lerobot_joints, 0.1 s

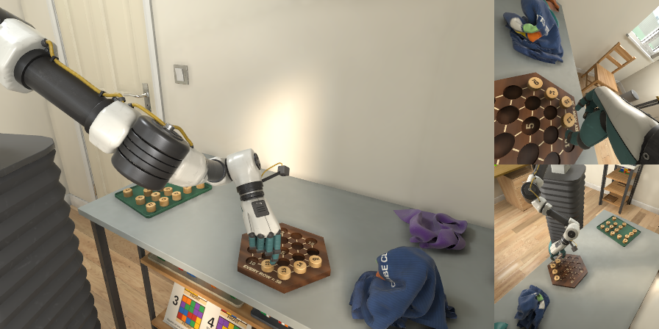R joints -25 58 87 38 -94 148, 152 -636 842, 0 0 -100, -84 -55 0, 28, tips 15 17 124, 15 76 125, 6 44 72, -10 41 62, -22 39 57. Torso joints 448. Base. Camera -492 -715 1359, 90 18 -40, 19 -98 -1
{"j1.pos": -25.0, "j2.pos": 58.2, "j3.pos": 86.6, "j4.pos": 38.3, "j5.pos": -94.2, "j6.pos": 148.1, "grip.pos": 29, "thumb_x.pos": 14.8, "thumb_y.pos": 16.9, "thumb_z.pos": 124.2, "index_x.pos": 14.8, "index_y.pos": 76.5, "index_z.pos": 125.3, "middle_x.pos": 6.4, "middle_y.pos": 43.8, "middle_z.pos": 72.5, "ring_x.pos": -10.0, "ring_y.pos": 40.9, "ring_z.pos": 61.6, "little_x.pos": -21.7, "little_y.pos": 39.4, "little_z.pos": 57.0, "t1.pos": 447.7, "forward.pos": 0.0, "left.pos": 0.0, "turn_left.pos": 0.0}

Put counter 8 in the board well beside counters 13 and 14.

{"j1.pos": -21.8, "j2.pos": 55.2, "j3.pos": 89.1, "j4.pos": 33.3, "j5.pos": -97.8, "j6.pos": 145.1, "grip.pos": 30, "thumb_x.pos": 14.9, "thumb_y.pos": 17.0, "thumb_z.pos": 124.2, "index_x.pos": 14.9, "index_y.pos": 77.2, "index_z.pos": 125.3, "middle_x.pos": 6.4, "middle_y.pos": 43.1, "middle_z.pos": 74.0, "ring_x.pos": -10.2, "ring_y.pos": 42.1, "ring_z.pos": 64.3, "little_x.pos": -21.1, "little_y.pos": 39.2, "little_z.pos": 58.7, "t1.pos": 447.7, "forward.pos": 0.1, "left.pos": 0.0, "turn_left.pos": 0.0}
